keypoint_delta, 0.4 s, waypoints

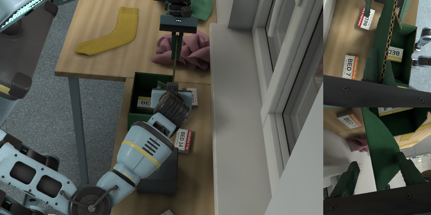R 85 907 948, 5 50 86, -100 1 5, 64. L 95 856 1050, -3 82 -57, -100 1 7, 3. Base. Camera 1070, 4 72 69, 100 -6 0

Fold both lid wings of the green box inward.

R500500500462500501542499498 L500500499504500500495500501 B500500500
